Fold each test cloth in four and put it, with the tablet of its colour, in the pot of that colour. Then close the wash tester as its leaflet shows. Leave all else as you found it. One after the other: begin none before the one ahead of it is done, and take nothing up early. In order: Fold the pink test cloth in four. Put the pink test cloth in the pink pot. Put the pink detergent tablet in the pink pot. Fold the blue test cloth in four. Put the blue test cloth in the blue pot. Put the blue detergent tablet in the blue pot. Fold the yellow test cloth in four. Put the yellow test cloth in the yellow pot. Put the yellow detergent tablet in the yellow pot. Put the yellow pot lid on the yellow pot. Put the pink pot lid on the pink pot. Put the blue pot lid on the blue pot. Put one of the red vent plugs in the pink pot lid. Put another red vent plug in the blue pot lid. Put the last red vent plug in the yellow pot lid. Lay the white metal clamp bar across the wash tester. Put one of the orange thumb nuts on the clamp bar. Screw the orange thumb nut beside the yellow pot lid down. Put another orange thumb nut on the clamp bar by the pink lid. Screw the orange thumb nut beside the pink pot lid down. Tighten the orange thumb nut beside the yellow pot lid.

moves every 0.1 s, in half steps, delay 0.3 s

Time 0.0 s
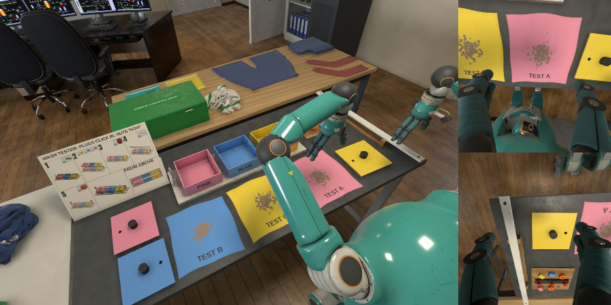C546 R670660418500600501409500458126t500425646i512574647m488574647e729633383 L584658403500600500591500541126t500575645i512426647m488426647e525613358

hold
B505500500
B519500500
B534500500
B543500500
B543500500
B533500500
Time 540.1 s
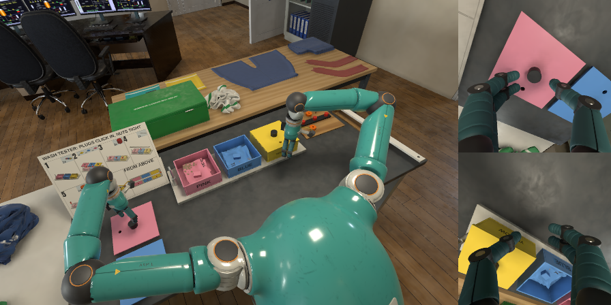C546 R555674419500600500453500412044t500469645i512530647m488530646e629626420 L392690361500600500582500443047t500533646i512468647m488468647e411636289

L498540498m500501500
L500532500
L500520500
L500510500
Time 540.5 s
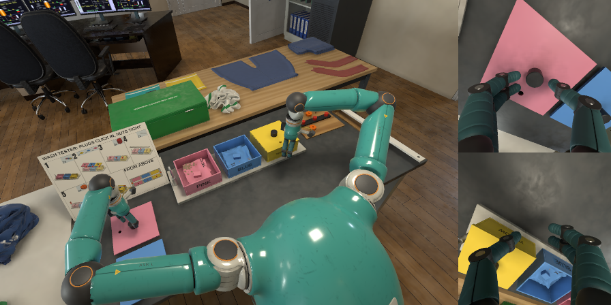C546 R554674419500600500453500412044t500469645i512530647m488530646e629626420 L391699360500600500582500443044t500531645i512470646m488469647e411637288

hold
hold
hold
Lt500496501i500504501m500505500
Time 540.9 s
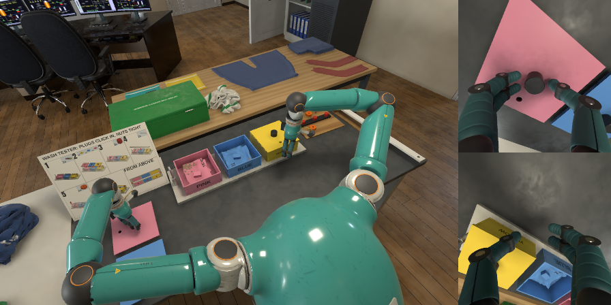C546 R555674419500600500453500412044t500469645i512530647m488530646e629626420 L391702360500600500582500443043t500531645i512470646m488470647e411638288

hold
Lt500496500i500505500m500505500
Lt500494500i500506500m500505500
Lt500494500i500506500m500505500
Lt500495500i500505500m500505500
Lt500499500i500506500m500505500
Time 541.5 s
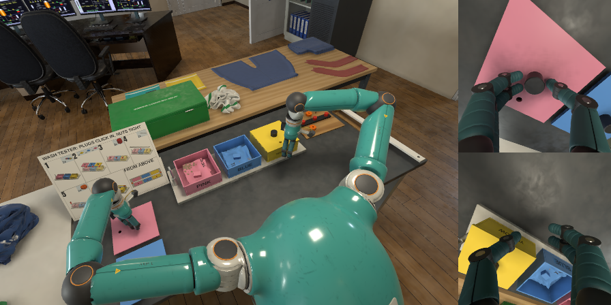C546 R555674419500600500453500412044t500469645i512530647m488530646e629626420 L391702360500600500582500443035t500527646i512475647m488475647e411638288

Lt500501500i500501500m500505500
Lt500495499i500503499m500503499
Lt500486495i500509497m500508497
Lt500479492i500514495m500513495
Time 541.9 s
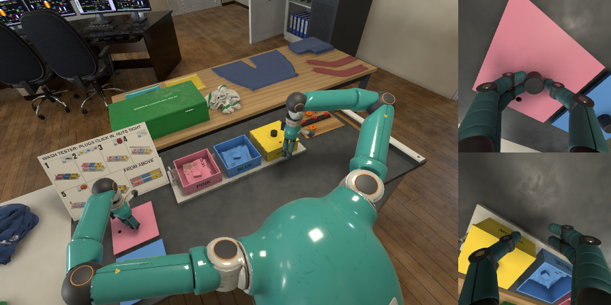C546 R554674419500600500453500412044t500469645i512530647m488530646e629626420 L391702360500600500582500443024t500522646i512480647m488480647e411638288

Li500514495
Lt500481492i500515495m500514495
Lt500481492
Lt500480492m500515495
hold
Li500516494m500515494
L500494500t500479491m500516494
L500484500i500517494
L502468500
L506452500
L512440503500494500500
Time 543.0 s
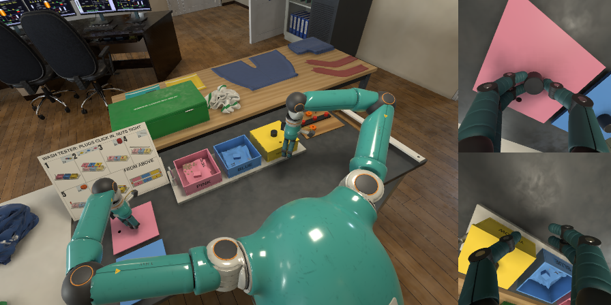C546 R554674419500600500453500412044t500469645i512530647m488530646e629626420 L391701360500600500582500443022t500520645i512481647m488481646e411637288

L520436503500484500500
L534438506500476498500
L546444508500472498500
L554450511500470500500
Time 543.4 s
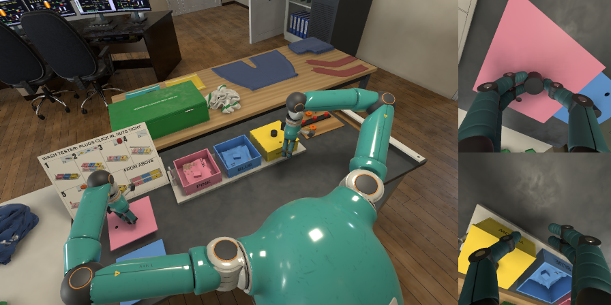C546 R554674419500600500453500412044t500469645i512530647m488530646e629626420 L394689360499600500585501448022t500520645i512481647m488481646e411636288

L559454515500468500500
L557460517500468500500
L551464520500470500500e499490524
L547468520498470498500e499490528
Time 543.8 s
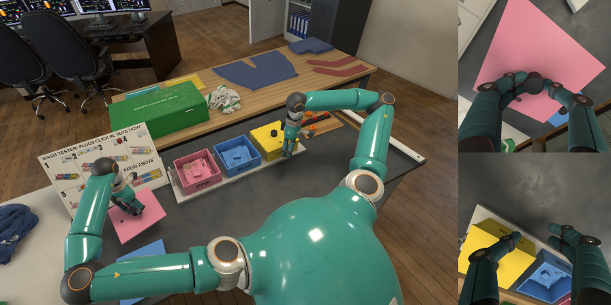C546 R554674419500600500453500412044t500469645i512530647m488530646e629626420 L405677362500600500595500468022t500520645i512481647m488481646e411635290

L545470522500470498500e499492530
L541474524500470500500e498494532
L539474526500470500500e500490534
L539476526500468500500
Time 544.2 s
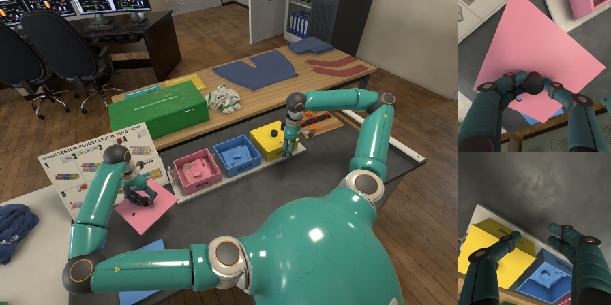C546 R555674419500600500453500412044t500469645i512530647m488530646e628626420 L415670367500600500600500491022t500520645i512481647m488481646e411633295

L539478528500468500500
L539480528500470498500
L539482530500470498500
L539486532500470500500
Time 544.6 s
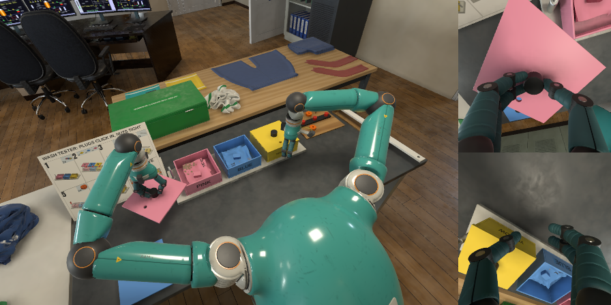C546 R554674419500600500453500412044t500469645i512530647m488530646e628626420 L424665373500600500599500514022t500520645i512481647m488481646e411631303

L540492534500470500500
L542494538500470500500
L546496544500470500500
L547500556500470500500
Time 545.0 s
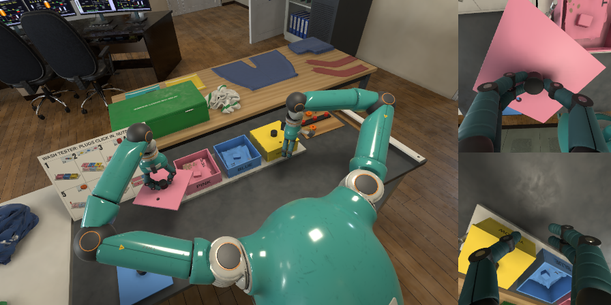C546 R554674419500600500453500412044t500469645i512530647m488530646e629626420 L433663379500600500593500536022t500520645i512481647m488481646e412630312

L549500570500470500500
L546500580502468500500e530486580
L544502584502470500500e536486580
L538502580500470500500
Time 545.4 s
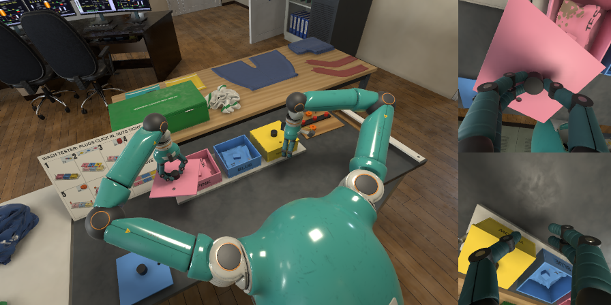C546 R554674419500600500453500412044t500469645i512530647m488530646e628626420 L443662392500600500582500557022t500520645i512481647m488481646e416628327

L531504574500470500500
L521508561502474500500
L512520547502480500500
L504538532502486500500
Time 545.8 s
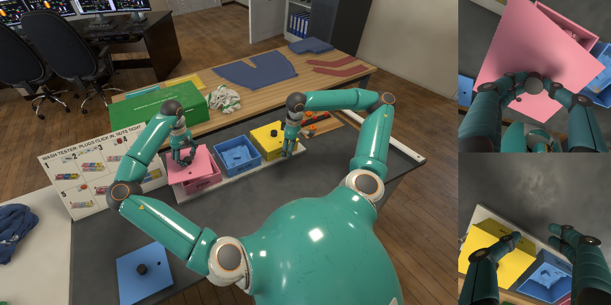C546 R555674419500600500453500412044t500469645i512530647m488530646e629626420 L451663409500600499567500574022t500520645i512481647m488481646e424626343

L501556524500492500500
L499558514500496500500
L500542508
L500522504
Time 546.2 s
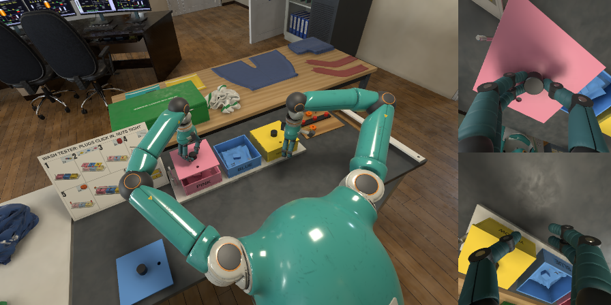C546 R554674419500600500453500412044t500469645i512530647m488530646e629626420 L453671417500600500558500582022t500520645i512481647m488481646e427630350

hold
hold
hold
L498504498
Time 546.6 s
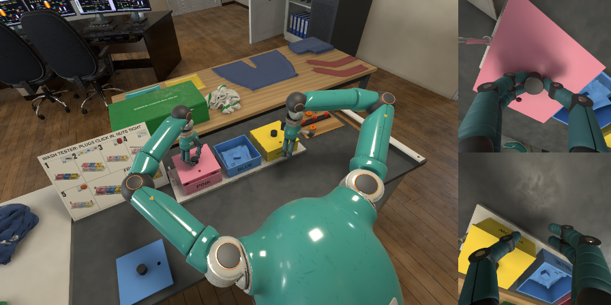C546 R554674419500600500453500412044t500469645i512530647m488530646e629626420 L453677419500600500557500582022t500520645i512481647m488481646e426632350

L498512498500498500500
L498514498
L500512500
L500512500
L502512500
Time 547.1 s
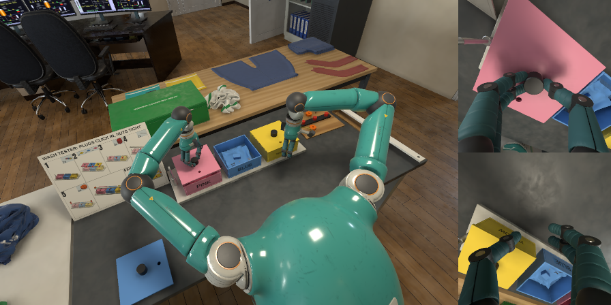C546 R554674419500600500453500412044t500469645i512530647m488530646e629626420 L452679418500600500557500582022t500520645i512481647m488481646e425633350

L500508500
L500506500
L500504498
L500502498
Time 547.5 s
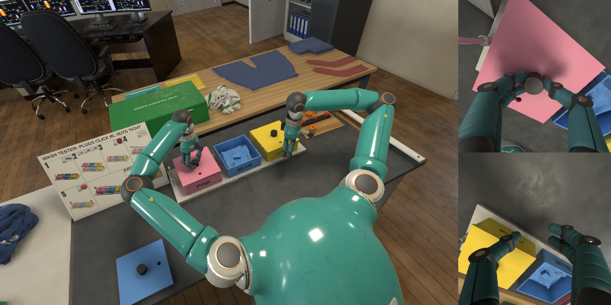C546 R554674419500600500453500412044t500469645i512530647m488530646e629626420 L453682419500600500557500582022t500520645i512481647m488481646e425635350

L500502500
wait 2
Lt500489496i500509497m500509497
L500500500t500499500i500501500m500501500
L500498500t500501500i500499500m500499500
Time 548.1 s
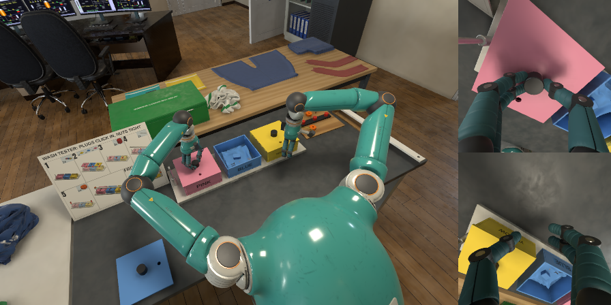C546 R555674419500600500453500412044t500469645i512530647m488530646e629626420 L452682418500600500557500582024t500522646i512480647m488480647e425635350

L500496500t500502500i500497500m500497500
L500488500t500503500i500496500m500496500
L500476500t500508500i500491500m500492500
L500460500t500508500m500492500e508476498
L500448498t500505500
L500450490500494502500
L499464478500486502500t500501500
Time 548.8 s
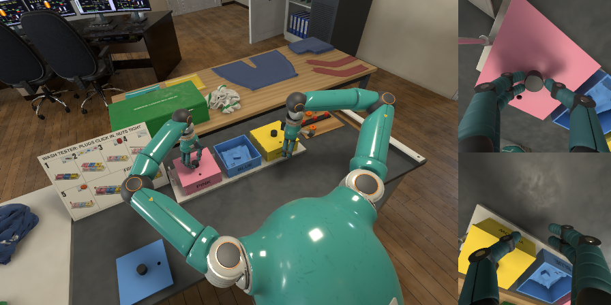C546 R554674419500600500453500412044t500469645i512530647m488530646e629626420 L452679418500600500557500582036t500528646i512474647m488474647e426632350

L496474458500482500500
L495480436500480500500
L494484418500478500500
L490486407498478500500i500499500m500499500
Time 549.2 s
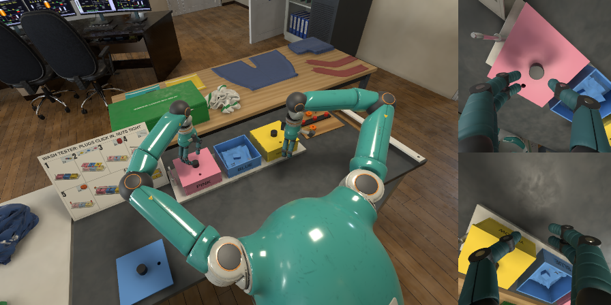C546 R555674419500600500453500412044t500469645i512530647m488530646e629626420 L452669415500600500551500586044t500531646i512470647m488470647e425628346

L486488405498478498500
L484492407500478498500
L482496413498478500500
L481498427498480500500
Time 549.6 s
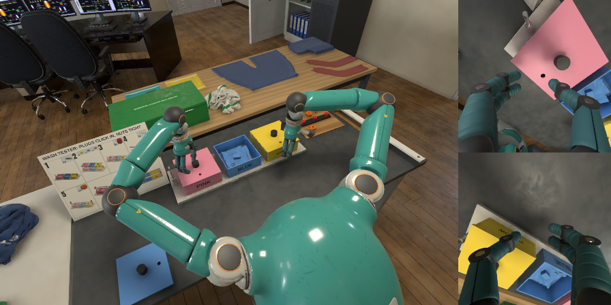C546 R555674419500600500453500412044t500469645i512530647m488530646e629626420 L451666397499600500536500593044t500531646i512470647m488470647e417627330

L488500457498488500500
hold
hold
hold
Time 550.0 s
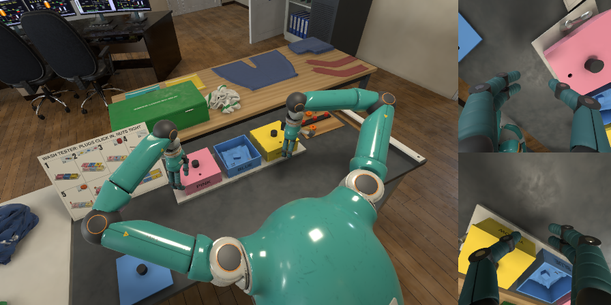C546 R554674419500600500453500412044t500469645i512530647m488530646e629626420 L447665379500600501521499598045t500531646i512469647m488469647e413627315

L485502469500490500500
L473504439500482500500
L467504426500480500500
L465506428500480500500
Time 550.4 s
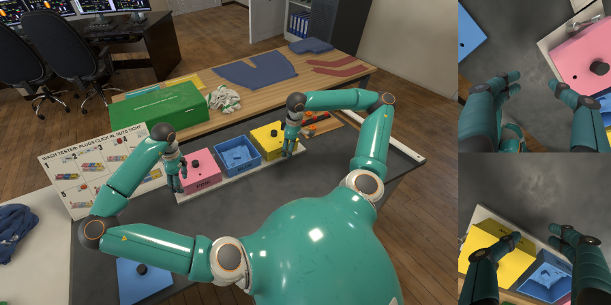C546 R555674419500600500453500412044t500469645i512530647m488530646e629626420 L446665378500600500520500598045t500531646i512469647m488469647e413628313

L461508430500478500500
L459510430500478500500
L459512428498480500500
L459512430498480500500
